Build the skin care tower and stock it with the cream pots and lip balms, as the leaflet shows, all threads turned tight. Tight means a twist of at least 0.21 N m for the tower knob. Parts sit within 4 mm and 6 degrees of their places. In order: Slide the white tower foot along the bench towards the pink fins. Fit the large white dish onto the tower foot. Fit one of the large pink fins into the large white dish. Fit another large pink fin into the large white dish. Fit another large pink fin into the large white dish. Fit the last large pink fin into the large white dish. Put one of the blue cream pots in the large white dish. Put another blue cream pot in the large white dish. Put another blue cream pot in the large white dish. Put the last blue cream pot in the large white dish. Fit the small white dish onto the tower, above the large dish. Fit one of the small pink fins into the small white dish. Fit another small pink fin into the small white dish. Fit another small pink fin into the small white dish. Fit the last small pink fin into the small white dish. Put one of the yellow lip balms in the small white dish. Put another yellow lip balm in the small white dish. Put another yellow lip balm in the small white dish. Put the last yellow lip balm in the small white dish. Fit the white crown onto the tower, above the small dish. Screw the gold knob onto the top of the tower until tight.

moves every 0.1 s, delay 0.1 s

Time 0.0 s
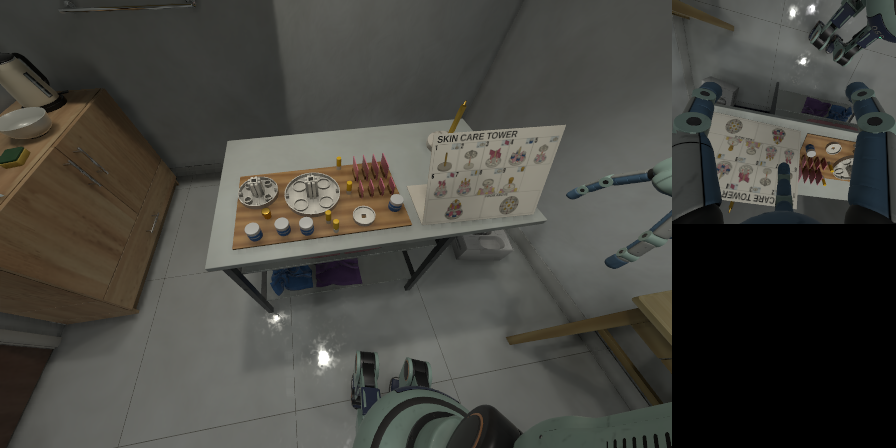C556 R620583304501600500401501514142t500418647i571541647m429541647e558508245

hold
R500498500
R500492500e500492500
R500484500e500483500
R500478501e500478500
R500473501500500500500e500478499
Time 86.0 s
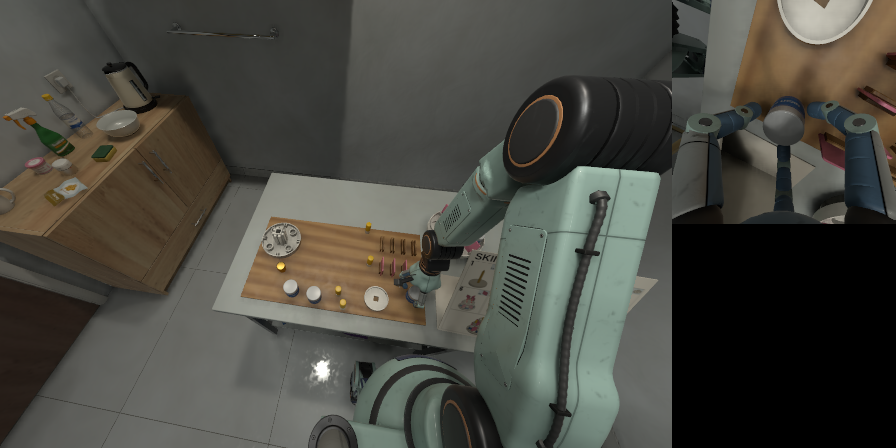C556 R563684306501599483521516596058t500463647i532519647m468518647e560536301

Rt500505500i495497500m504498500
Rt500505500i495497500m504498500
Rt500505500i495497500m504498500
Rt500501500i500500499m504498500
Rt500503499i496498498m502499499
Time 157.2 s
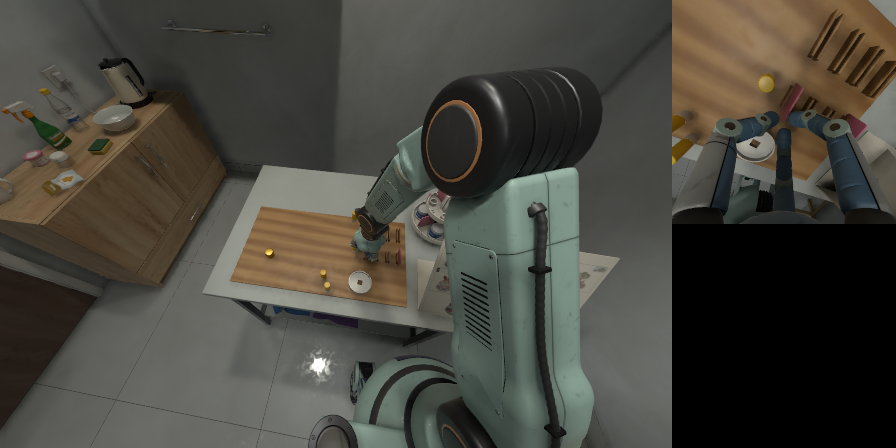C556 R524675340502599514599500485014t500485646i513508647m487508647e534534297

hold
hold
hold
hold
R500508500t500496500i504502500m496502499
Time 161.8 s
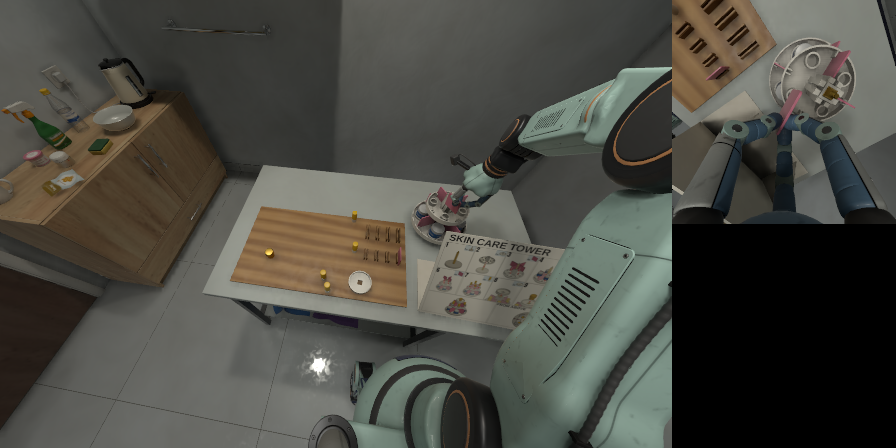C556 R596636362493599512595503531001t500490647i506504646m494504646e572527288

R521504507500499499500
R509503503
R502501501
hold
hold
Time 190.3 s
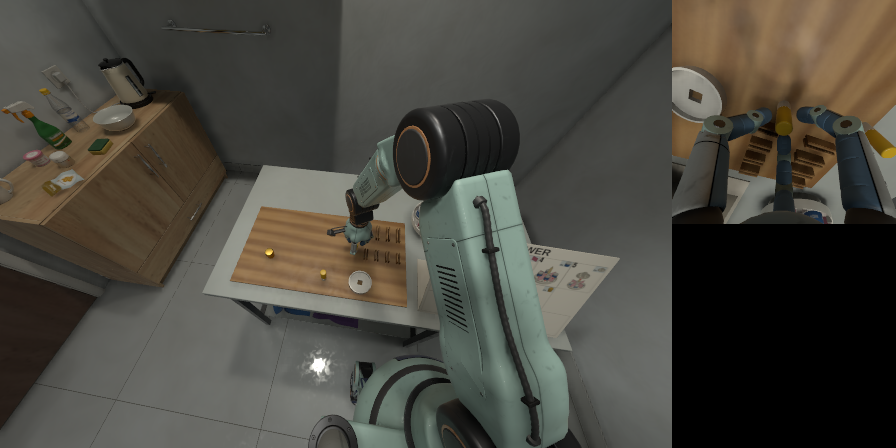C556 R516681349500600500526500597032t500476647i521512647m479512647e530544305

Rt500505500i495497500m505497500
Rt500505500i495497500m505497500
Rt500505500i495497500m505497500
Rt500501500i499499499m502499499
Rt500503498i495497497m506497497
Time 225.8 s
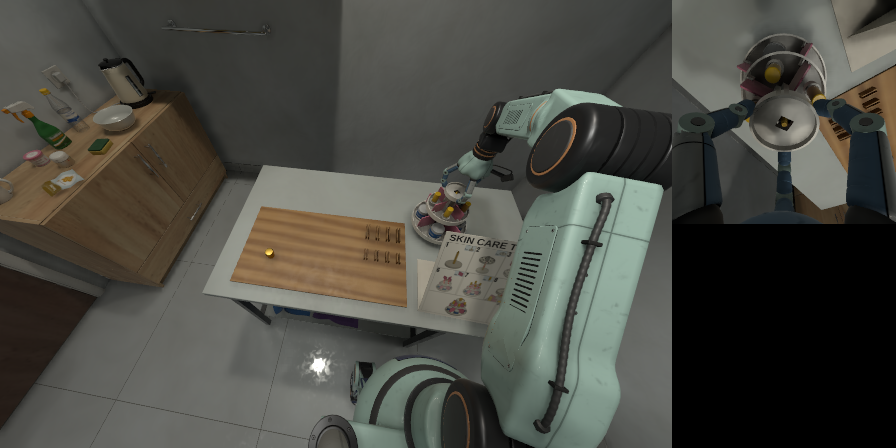C556 R601643380500600500405500468073t500456646i538522647m461523646e575545305

R500507500
R500507500
hold
hold
R500501500
hold
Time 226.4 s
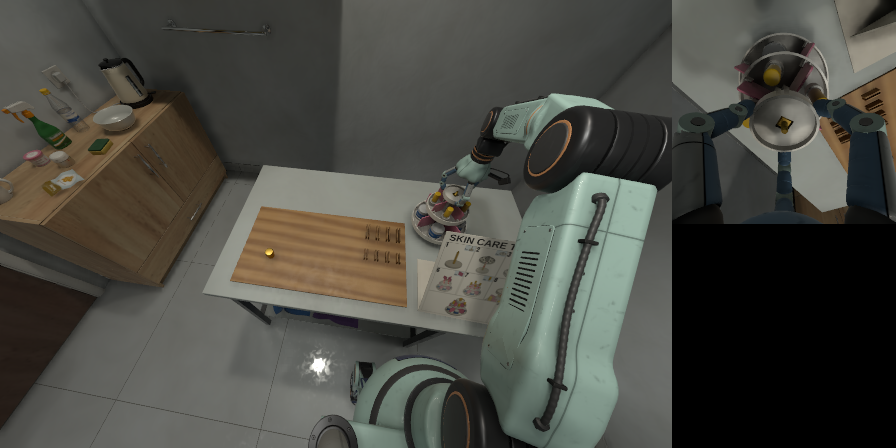C556 R601646380500600500405500468076t500455646i540523647m460524647e575546306

hold
Rt500505499i493496499m508496499
Rt500501500i500500501m500500501
Rt500498500i502501500m498501500
Rt500496500i503502500m497502500
Rt500492500i506504499m494503499
R500501500t500492500i506504500m493503500
Rt500495500i504502500m496502500
Rt500499500m499500500
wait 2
R500493500
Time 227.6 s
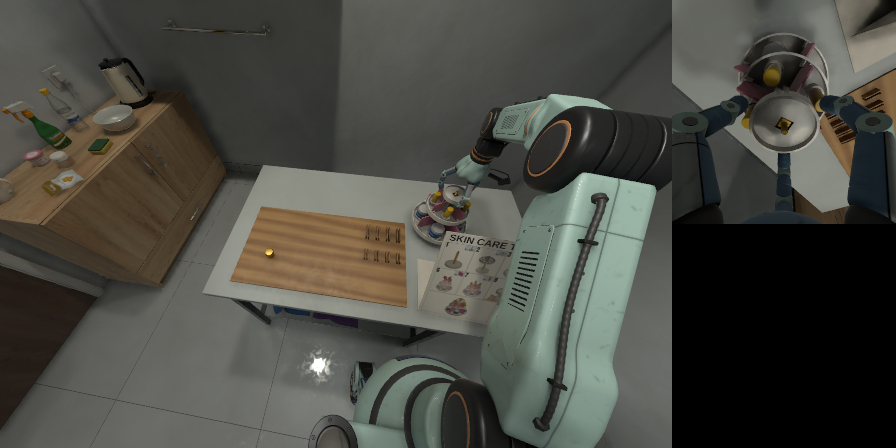C556 R601646380500600500405500468090t500447646i546527647m454527646e575547306

R499487500
R499490500
R500496500
hold
hold
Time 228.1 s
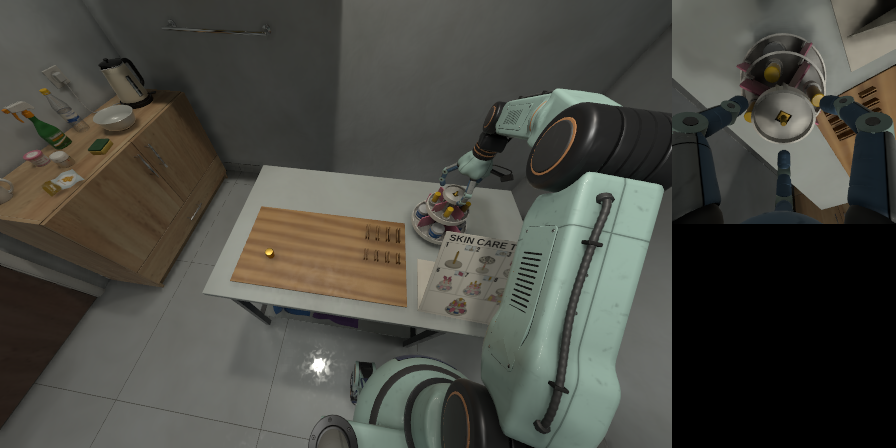C556 R601643380500600500405500468090t500447646i546526647m454527646e575545305

R495493499t500506500i495497500m505497500
R488487497t500512500i490494500m511494500
R476484495t500512500i490494500m511494500
R464485493t500512500i490494500m510494500
R455490491t500512500i489494500m510494500
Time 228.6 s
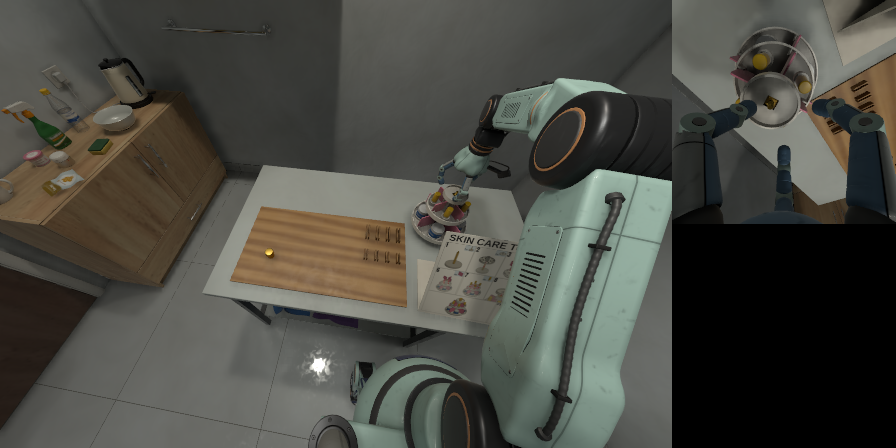C556 R593637378500600500405500468069t500458646i537521647m463521646e571541303

R450497490499500500500t500501500i497499500m502499500
R446504489t500505499i492496498m508496498
R442509488t500501500i499499500m501500500
R440512487t500506499i493496499m506496499
R441515487t500503501i499499501m502499501
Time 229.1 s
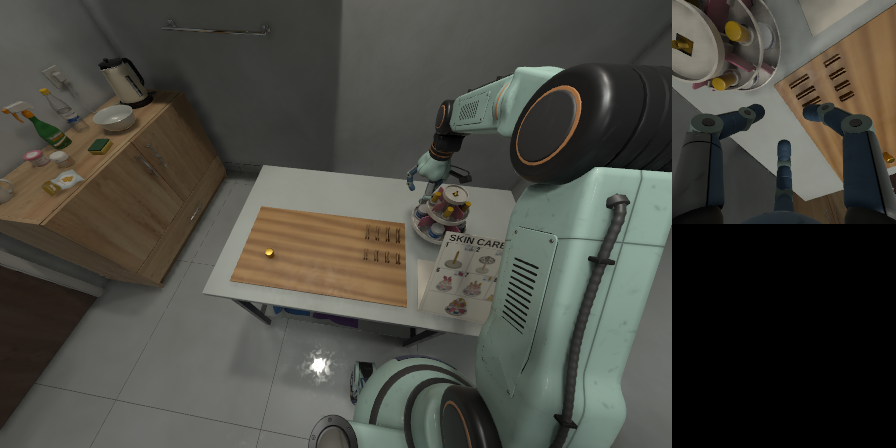C556 R564638372501600499405500468050t500467646i528517646m471517646e558533298

R442516487t500503499i496498499m504498499
R442518487t500499501i500500501m499500501
R442519488t500499500i501500500m499500500
R442519488500499501500t500499501m499500501
R441519487
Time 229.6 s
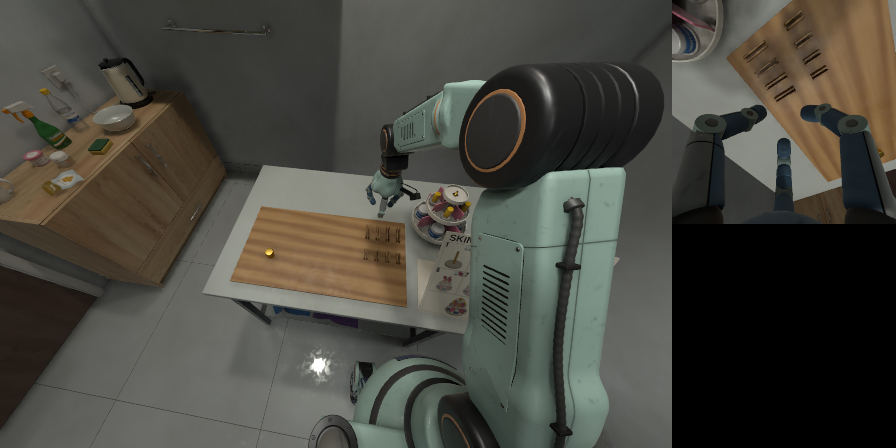C556 R532648365501600499405500468046t500469646i526515646m473515646e544532297

R443519487
R442520488501500500500
R442521488
R443520487
R443519487
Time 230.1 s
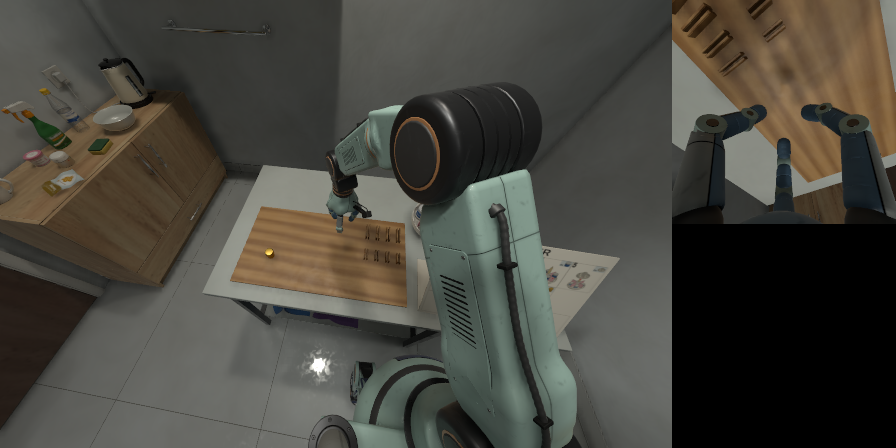C556 R500659358501600500406501467046t500469647i527515646m473515647e527537299

R441519487500499501500
R441519488
R441519487
R443519487
R443518487
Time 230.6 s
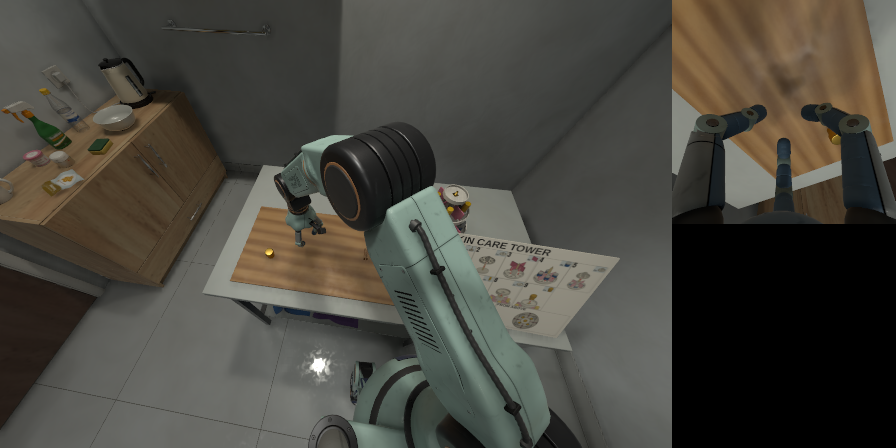C556 R468669351501600500406501467046t500469647i527515646m473515647e509548299

R443517487
R447517488
R454517491
R468514494
R481511497
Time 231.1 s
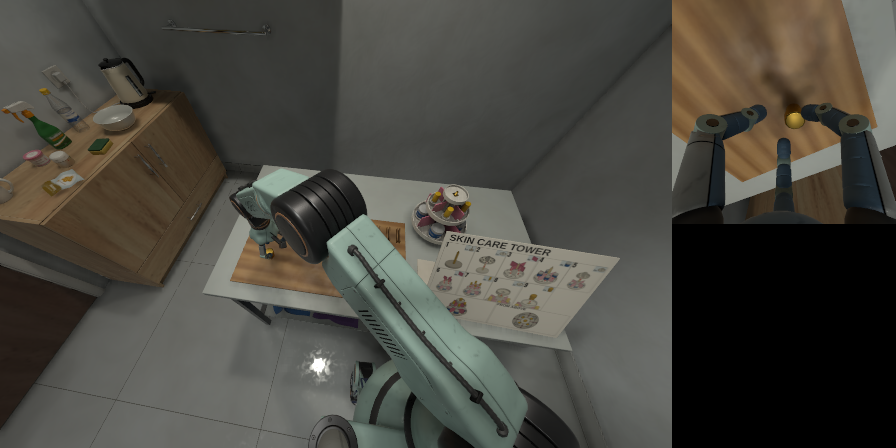C556 R440679345501600500406501467046t500469647i527515646m473515647e492564296

R491506499
hold
hold
hold
hold
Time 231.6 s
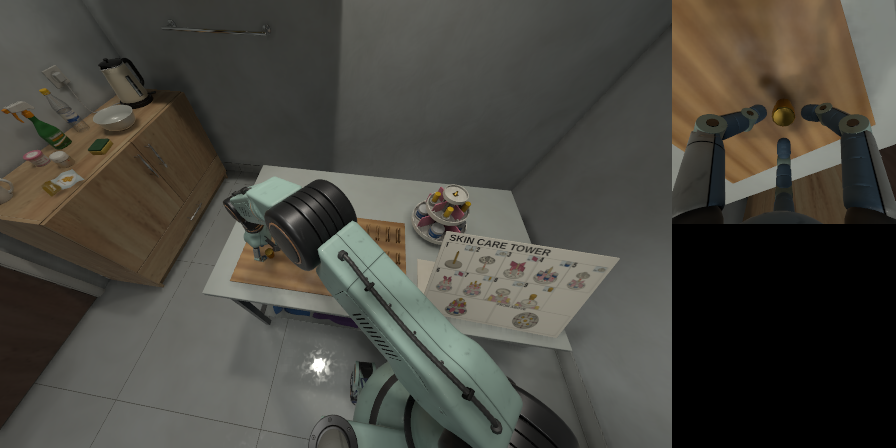C556 R436681344500600500406500467046t500469647i527515646m473515647e489569296

R499507501
R499514501
R500515500
R500512500
R500507500
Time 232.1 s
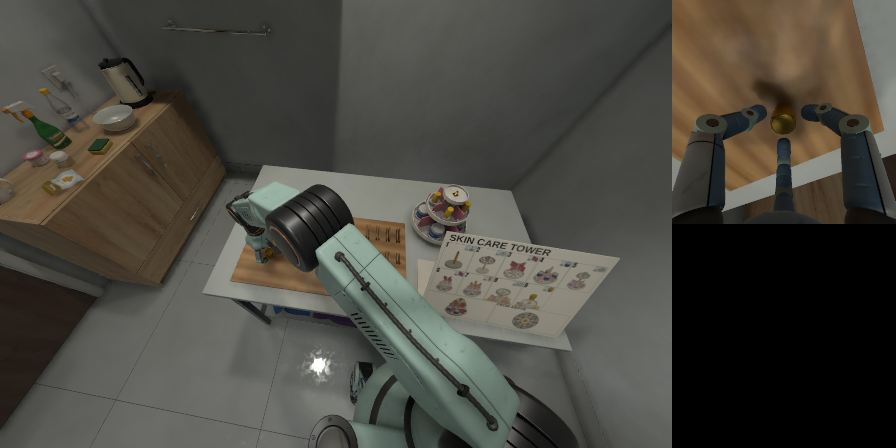C556 R436686344500600500406500466046t500469647i527515646m473515647e488572296

hold
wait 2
Rt500506500i496498500m505498500
hold
Rt500506500m505497500
Rt500506500i496498500m504497500
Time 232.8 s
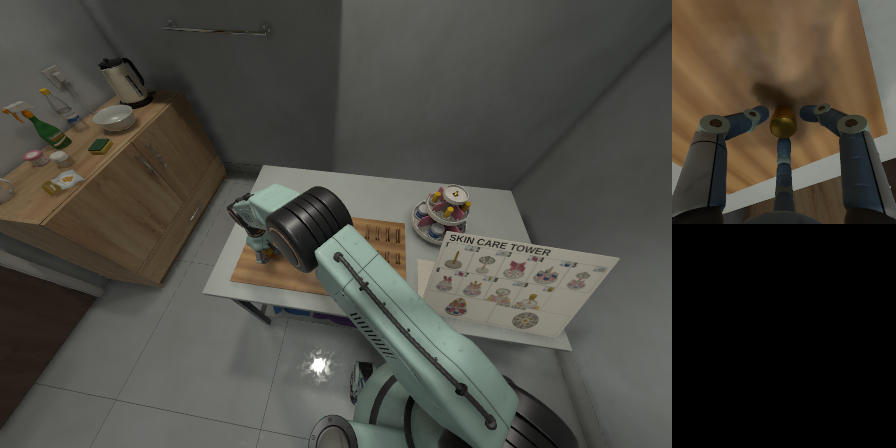C556 R436687345500600500406500466039t500473647i525514646m476514647e488573297

Rt500506500i496498500m504497500
Rt500506500i496498500m505497500
Rt500499500i496498500m505497500
Rt500502499i499500500m501499499
Rt500507497i493496497m507496496
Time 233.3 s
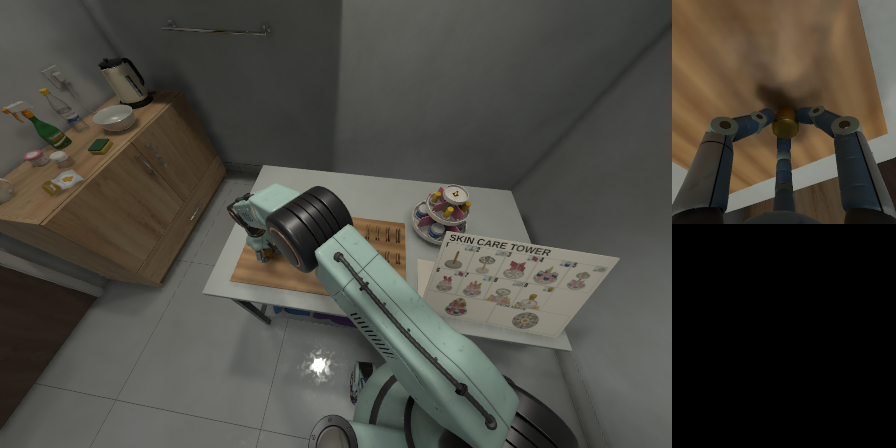C556 R436687345500600500406500466029t500478647i521512647m481511647e488573297

Rt500512495i487493494m513493493
Rt500514494i483490491m517491491
hold
hold
Ri484491492
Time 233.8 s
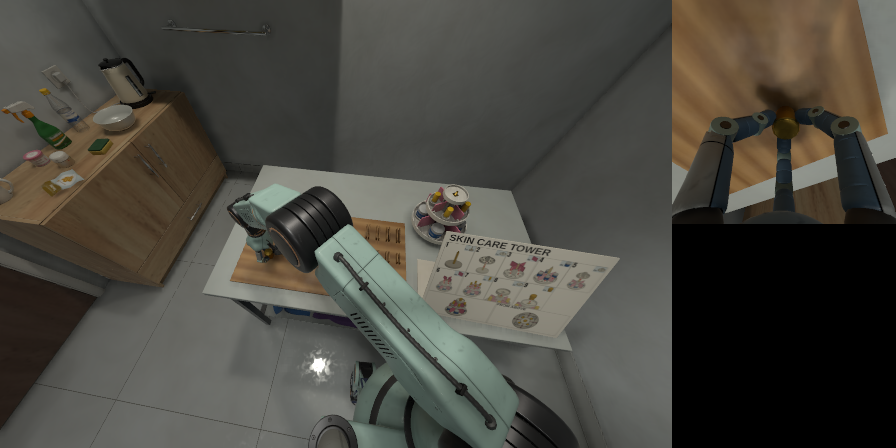C556 R436687345500600500406500466025t500481646i519511646m482510646e488573297

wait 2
R500495500
R501490500
R505490501
R511491502
R522489505
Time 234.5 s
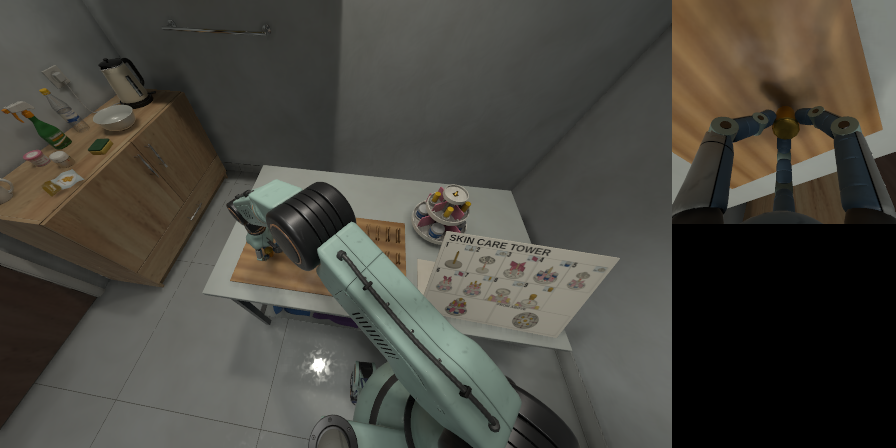C556 R438684345500600500406500466025t500481646i519512646m482510646e489570297

R533484508500499500500
R544480510
R553476512
R557475512
R557476512
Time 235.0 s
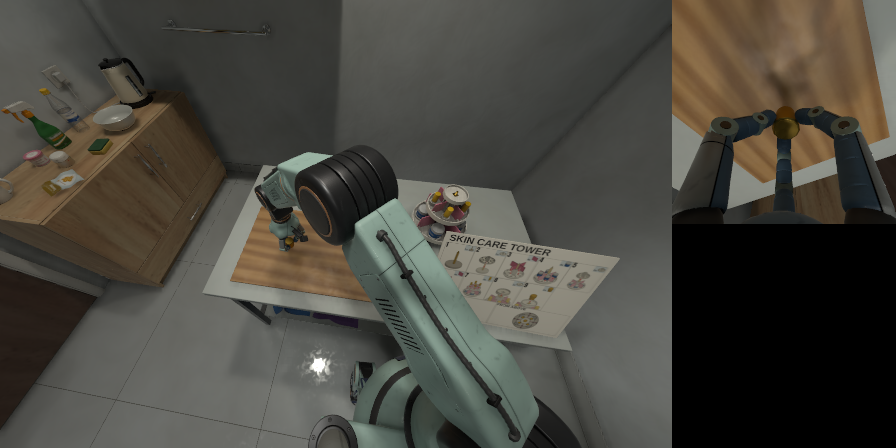C556 R460673350499600501406500466025t500481646i519512646m482510646e500556299

R557476513499499499500
R556476513
R557477513500498499500
R557478513
R557478513500498500500
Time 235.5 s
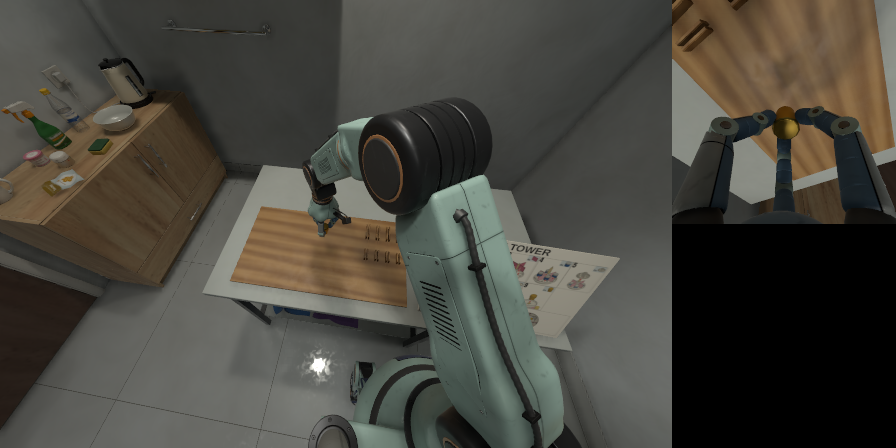C556 R491661357500600501407500463025t500481646i519512646m482510646e519541299

R557478513500497500500
R557479513500496499500i483492491m516492492
R558481514499496499500
R558483514499495499500
R559483515500494499500
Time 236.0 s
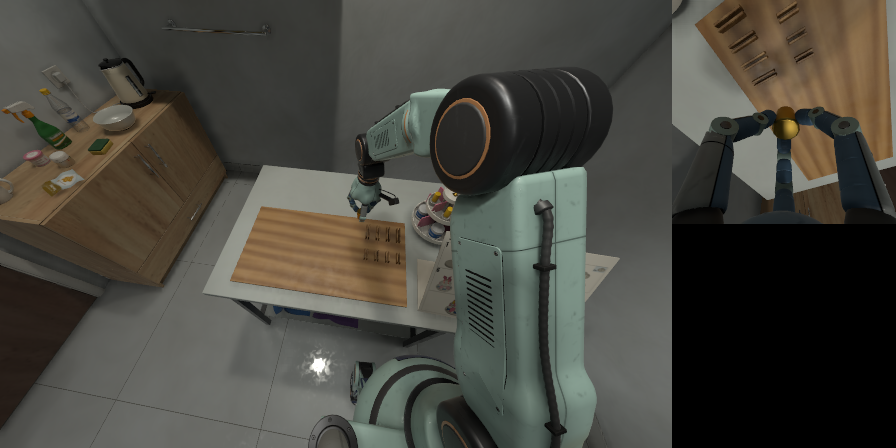C556 R523650364499600500409499457025t500481646i519512646m482510646e537533298

R559484514500494499500
R560484513500495499500
R559484513500496499500
R559484513500496499500
R560485513500497499500
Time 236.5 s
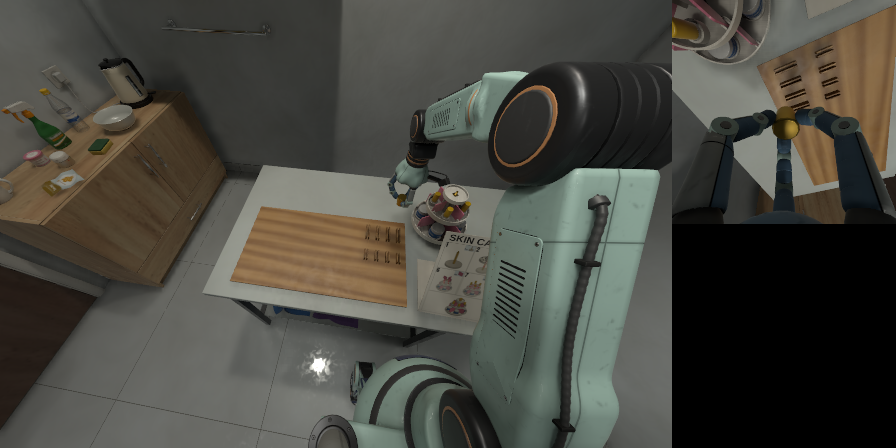C556 R556641371500600500414500449025t500481646i519512646m482510646e552532298

R559485512500497499500
R559487512
R557491511500498499500
R553496510500498499500
R546500509
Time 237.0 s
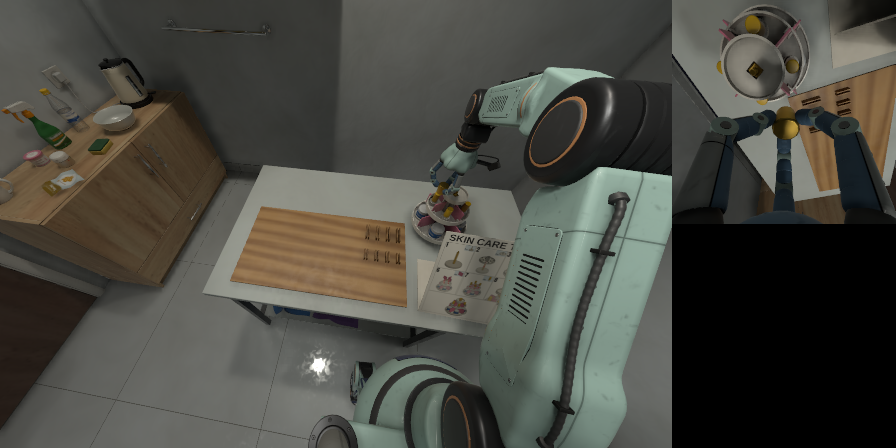C556 R588634378501600499417500445025t500481646i519512646m482510646e566537300

R534504506
R522506503500499500500m516493492
R510504502
R503501501501500499500
hold
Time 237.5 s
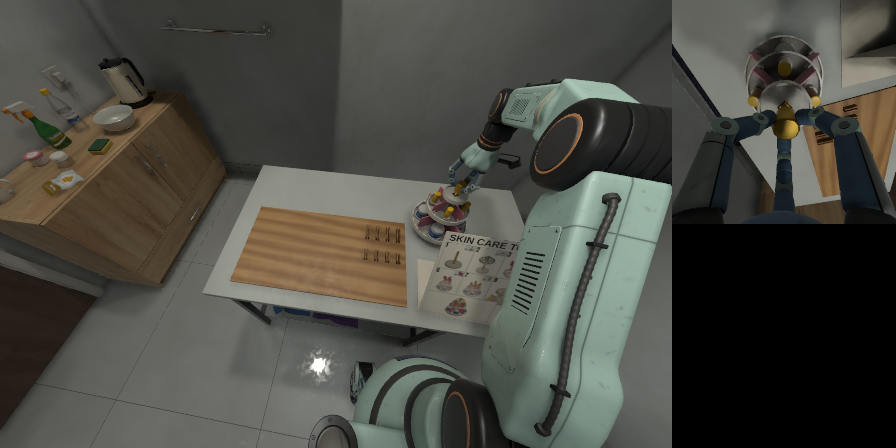C556 R601636380501600499417500444025t500481646i519512646m482511646e574543304

hold
hold
R500501500
R500503500
R500505500
R500507500
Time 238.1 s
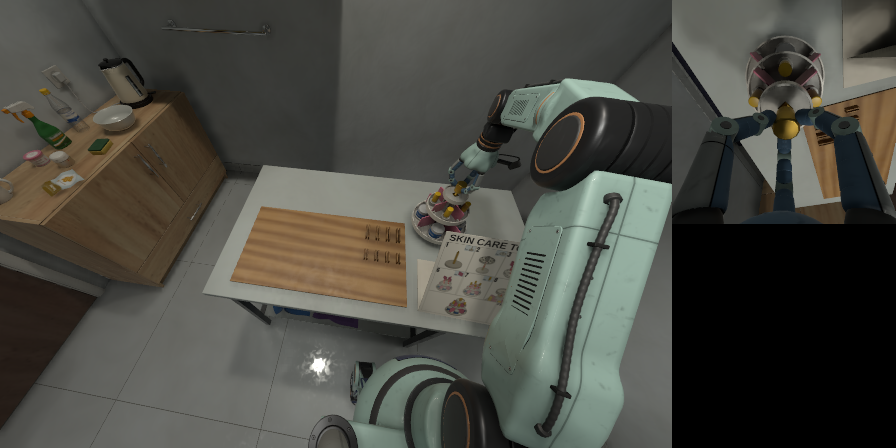C556 R601636380501600500417501444025t500482646i519512646m482511646e574543304

R500508500
R500507500
R500504500
hold
hold
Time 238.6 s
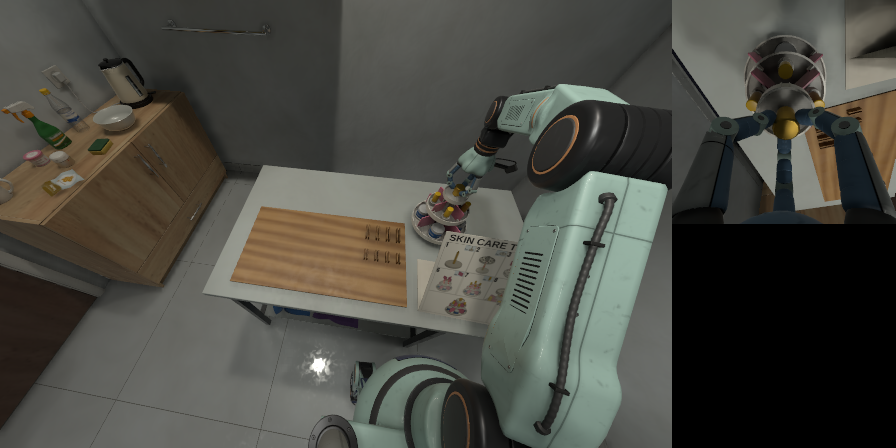C556 R601640380501600500417501444025t500482646i519512646m482511646e574544305

hold
Ri484492492m516494493
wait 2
R500501500500523500500
R500501500500546500500
R500501500500555500500
R499501500500555500500
R499501500501555500500
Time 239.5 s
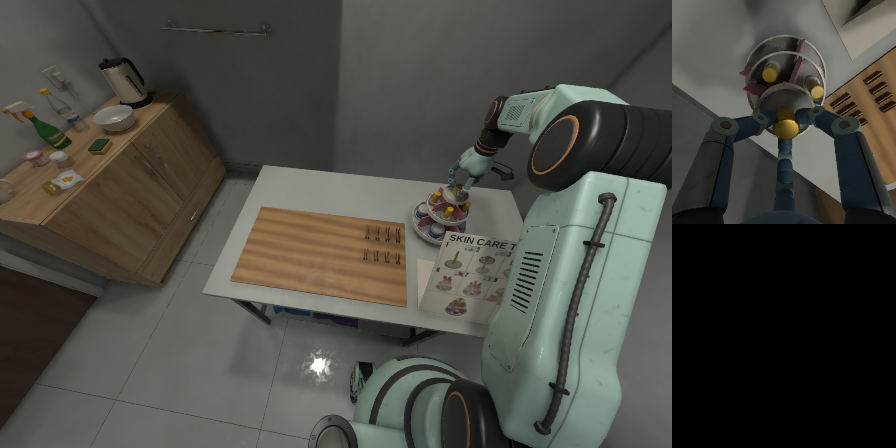C556 R601640380501600500400501495025t500482646i520511646m483511646e574544305

R499500501501555500500
R499500501500556500500i482494492m515493493
R499501502500555500500
R498501502501555500500
R499500502501555500500
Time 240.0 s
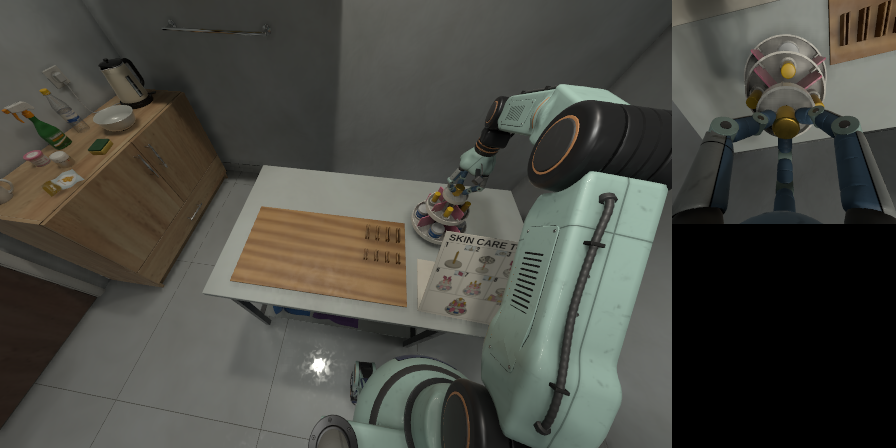C556 R601640380501600499445501584025t500481646i520511646m484511646e574544305

R499500503500555500500
R499500503500554500500
R499500503501556500500
R500500503501556500500
R500500503501555500500
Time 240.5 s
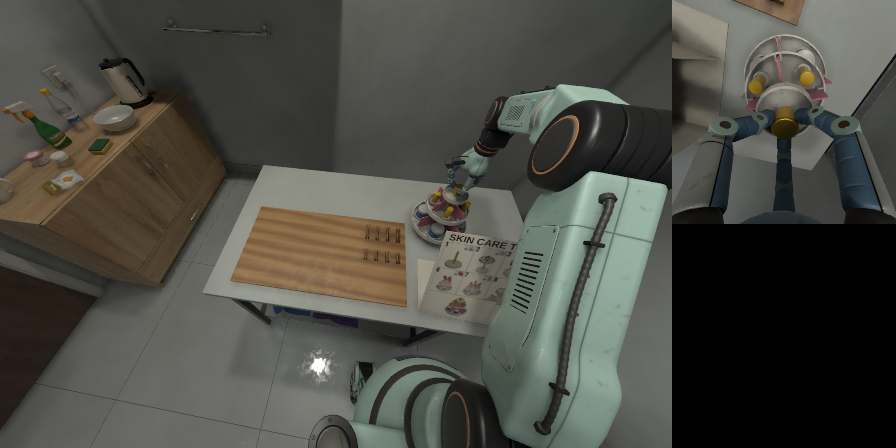C556 R601640380501600499545500589025t500480646i519511646m483510646e574544305

R500500503501555499500t500514493i482495492m515494493
R501500503501555499500
R501500503501555500500
R502500503501555500500
R502500503500555499500
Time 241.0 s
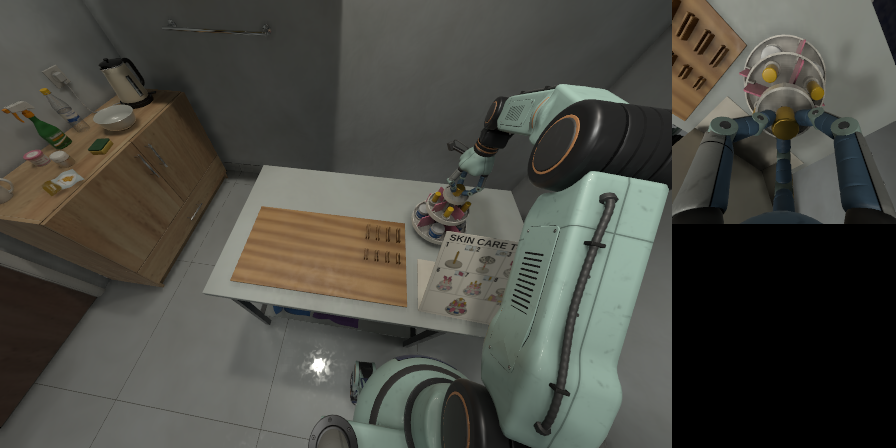C556 R601640380501600500600499507025t500481646i518512646m481510646e574544305

R502500502500556499500
R502500502501555500500
R502500501501556500500t500513494i485492492
R502500500501555499500
R502500500500555499500m518494492
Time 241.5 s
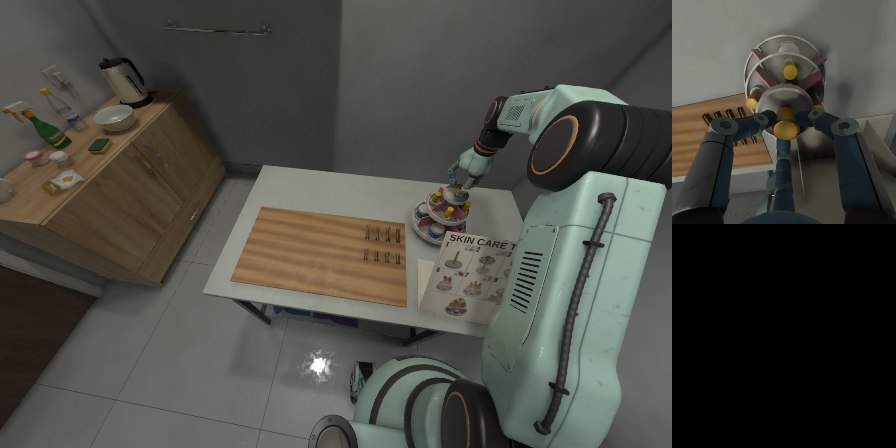C556 R601640380500600500556499417025t500482646i518513646m481510647e574544305

R502500500500551500500
R502500500500532500500
hold
hold
hold
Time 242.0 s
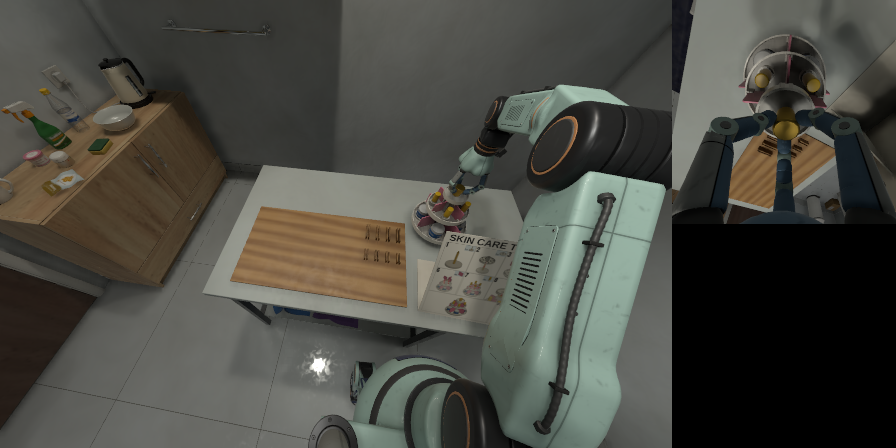C556 R601640380500600499489500401025t500482646i518513646m482511646e574545305

Rt500506498i492496497m509497497
R501500500500496499500t500499500i499500500m501500500
R501500500500491499500t500498500i502501500m498501500
R501500500500483500500t500496500i504502500m497502500
R501500500500466500500t500496500i504502500m497503500
R500500500500451500500i502501500
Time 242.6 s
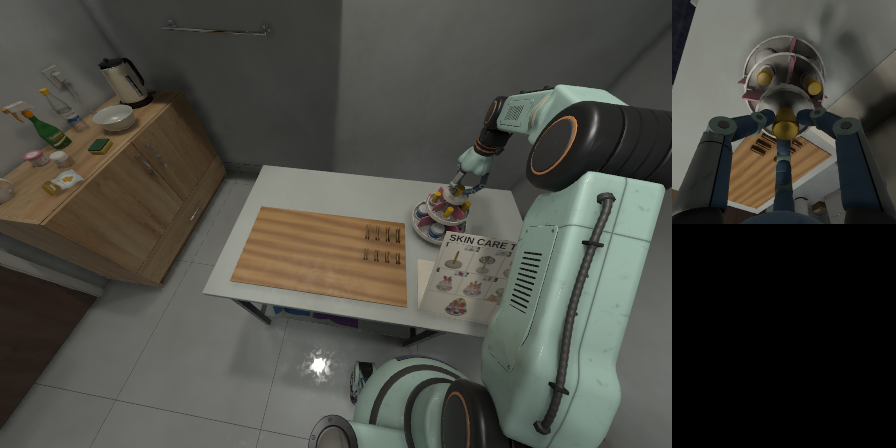C556 R601640380501600499503499400030t500479646i520514646m479512647e574545305

R499500500500444500500i499500500
R500500500500443501500t500497500i500499500
R500500500500441501500i501499500
R500500500500441500500t500497500
R500500500500442500500
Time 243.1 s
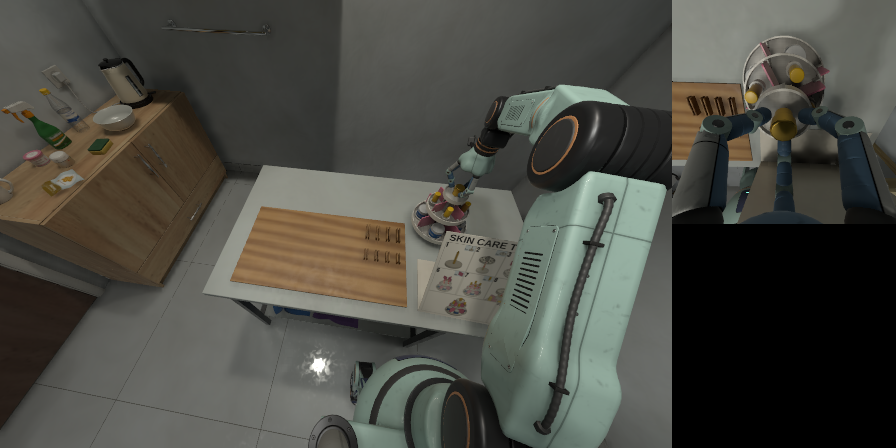C556 R601640380501600500587499450037t500474646i522515646m477514647e574544305

R500500500500442500500
R500500500500442500500
R500500500500442500500i501499500
R500500500499442500500
R500500500499443500500
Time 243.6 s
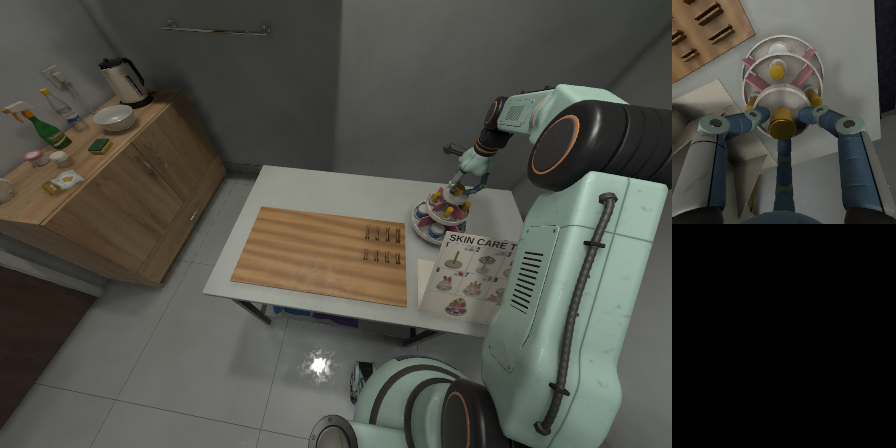C556 R601640380501600500584499555038t500473646i523514646m477514647e574544304

R500501500500442500500
R500500500500441500500
R500500500500442500500
R500500500499443500500
R500500500499442500500
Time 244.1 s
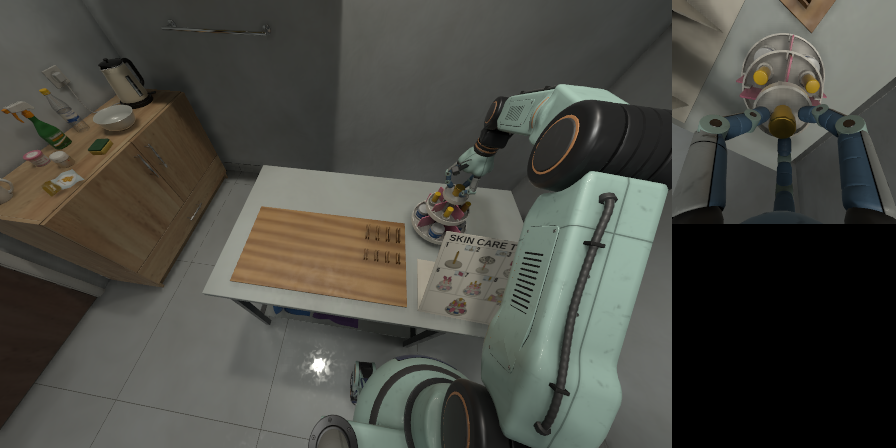C556 R601640380501600500490500600038t500473646i524513646m477514647e574544304

R500500500500442500500
R500500500500442500500
R500500500500443500500
R500501500499442500500
R500500500499441500500
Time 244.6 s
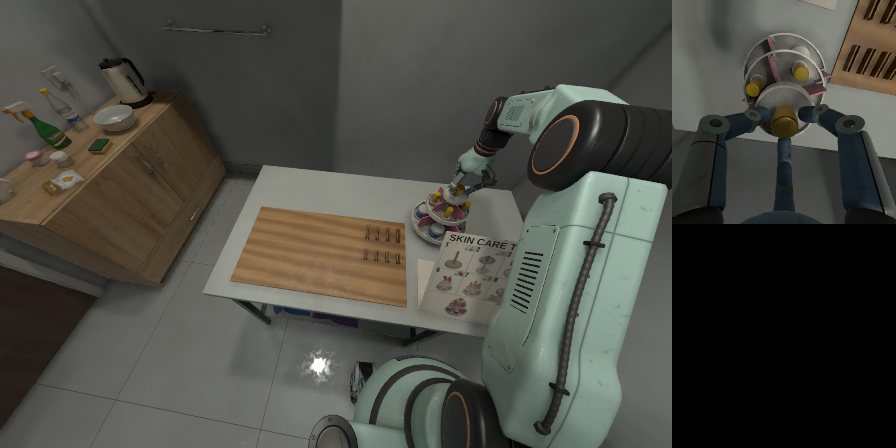C556 R601640380501600500407501537038t500473646i524513646m477514647e574544305

R500500500500442500500
R500500500500443500500
R500500500500442500500
R500500500500446500500
R500500500500467500500
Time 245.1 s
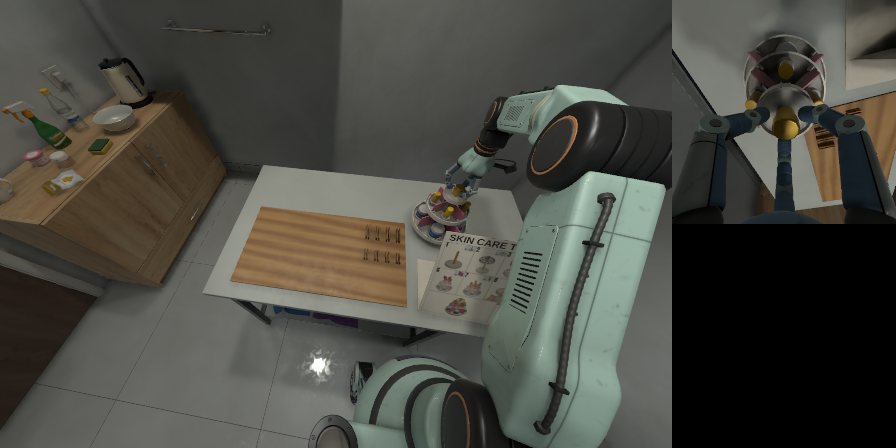C556 R601640380501600500425501434038t500473646i524513646m477514647e574544305

R500500500500488500500
hold
hold
Rt500504500i496498500m505496499
R500500500500501500500
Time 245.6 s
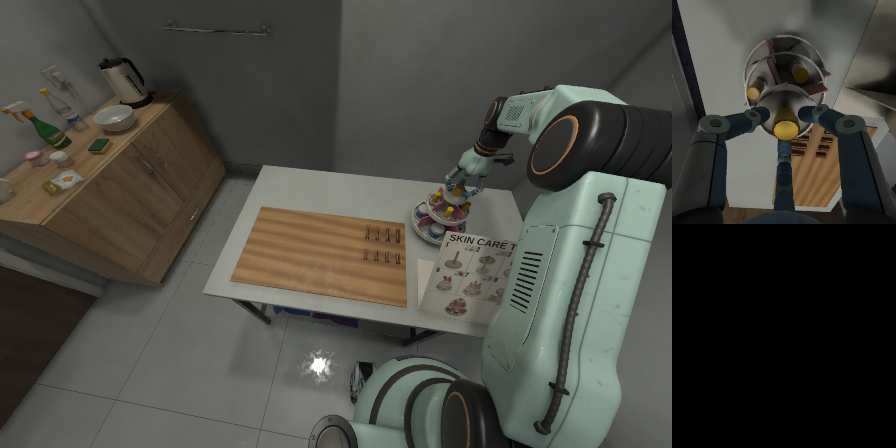C556 R601640380501600500448500415038t500473646i524513646m477514647e574544305

R500500500500502500500m505497500
R500500500500504500500t500504500i496498500m504498500
R500500500500507500500t500504500i500501500m499500500
R500500500500514500500t500504500m499500499
R500500500500530500500t500504500
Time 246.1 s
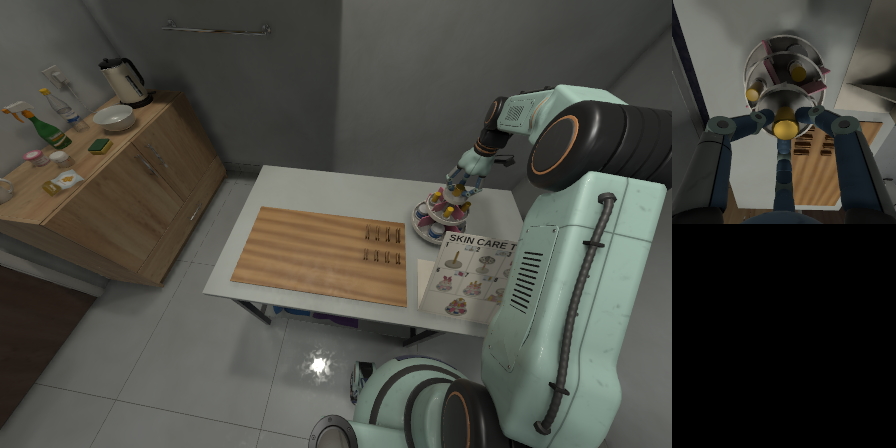C556 R601640380501600500440500420029t500479646i521512647m480512647e574544305

R500500500500546500500t500503498i493496497m508496497
R500501500500553500500t500508496i487492494m514492494
R500501500500554500500t500512494i482490492m518490492
R500500500500554500500m515490493
R500500500500554500500i482493493m514491493
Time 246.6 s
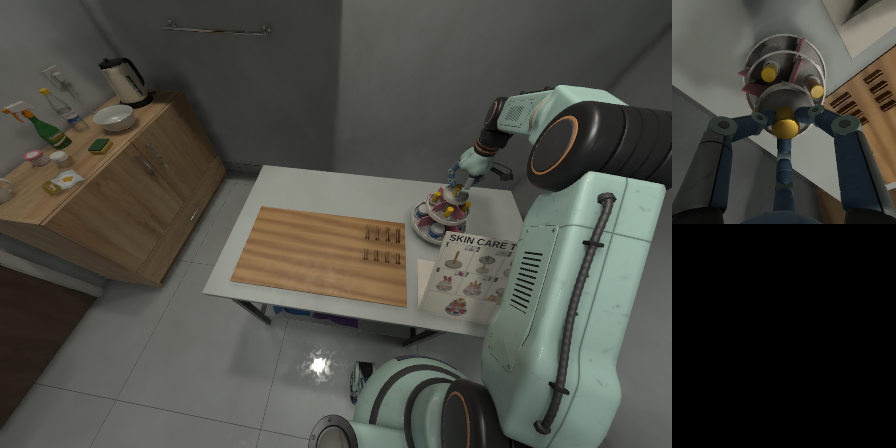C556 R601640380501600500400501496025t500480646i521510646m483510646e574545305

R500500500500553500500
R500500500500553500500
R499500501500554500500
R499500501500554499500
R499500501500554499500
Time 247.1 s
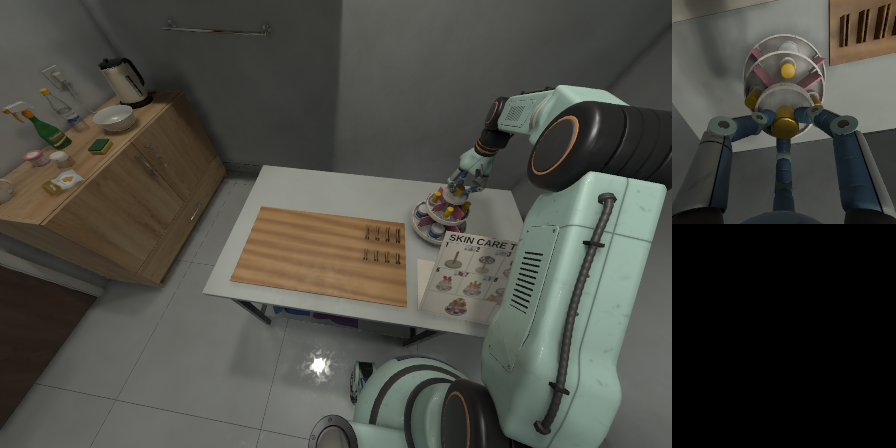C556 R601640380501600499444501583025t500480646i520510646m483509646e574545305

R499500502501554500500
R499500502501554500500
R500500502501553500500
R500500502500553500500
R500500502500555500500
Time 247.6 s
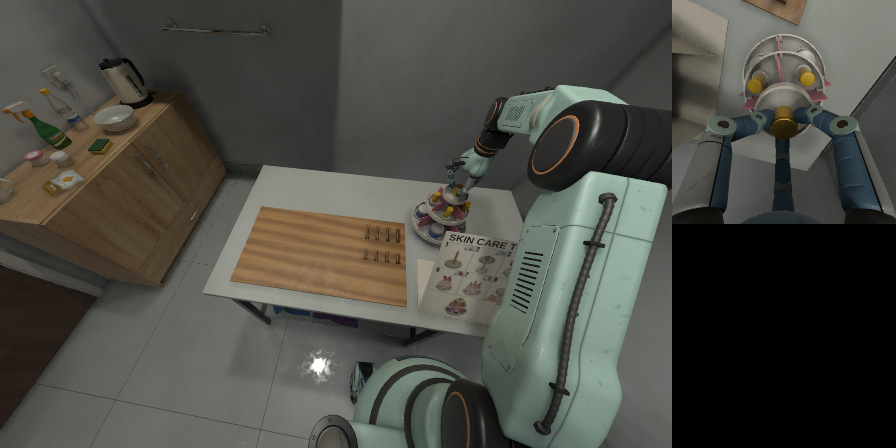C556 R601640380501600500540500591025t500479646i520509646m482508646e574544305

R500500502501554500500
R500500502501553499500
R500500502500554499500i485494493
R500500503500554500500
R501500503501554500500
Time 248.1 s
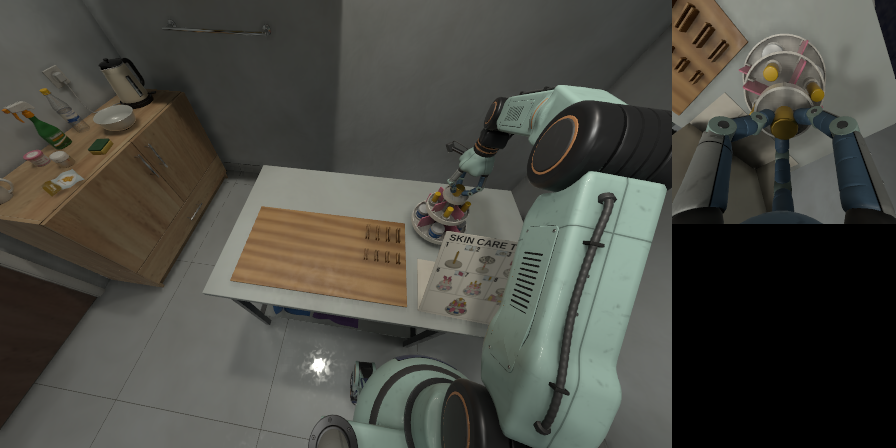C556 R601640380501600499599499513025t500480646i519510646m481508646e574544305

R501500502501553499500i486492493m517492492
R501500502501554499500
R501500502501554500500
R501500502500553500500
R501500502500554500500
